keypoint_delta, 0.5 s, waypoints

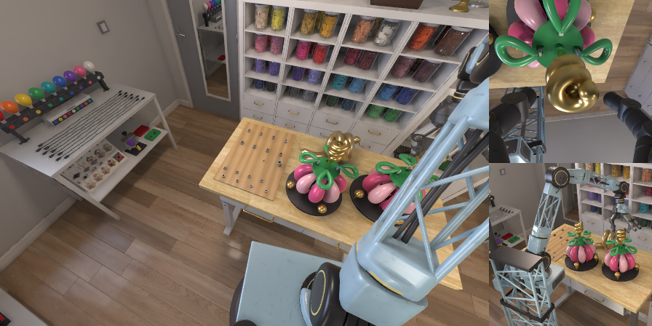R 671 492 421, 9 94 -34, 92 -21 -34, 88, tips 0 -57 176, 30 125 157, 0 54 178, -30 122 159. Base. Camera 848, 0 79 61, 100 0 0

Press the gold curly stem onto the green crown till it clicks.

R470415456498501521490512518t500500500i500500500m500500500r500504496 B500500500
